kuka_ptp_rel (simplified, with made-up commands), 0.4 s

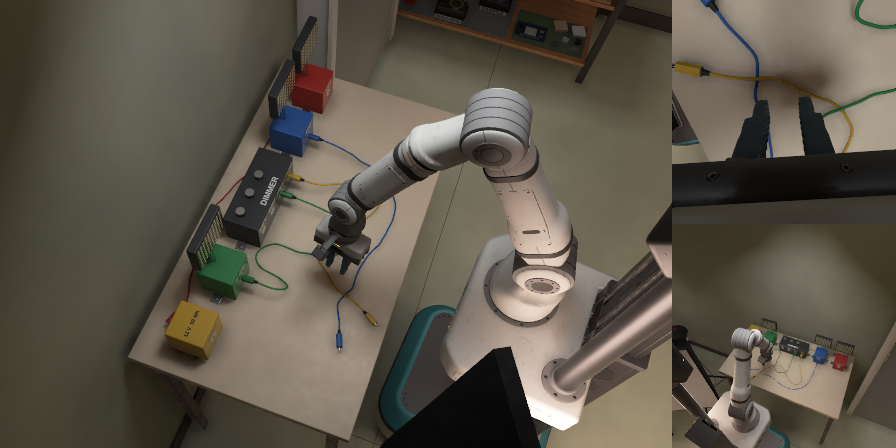R joints -12 22 130 20 26 -90, 447 114 99, 2 16 -99, 99 -11 0, 25. Torso joints 523. Base. Camera 228 683 1416, 18 -44 -88, -90 -43 3

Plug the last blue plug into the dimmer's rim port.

PTP_REL {A1 -11.36, A2 0.08, A3 1.12, A4 0.14, A5 -0.70, A6 -4.66}
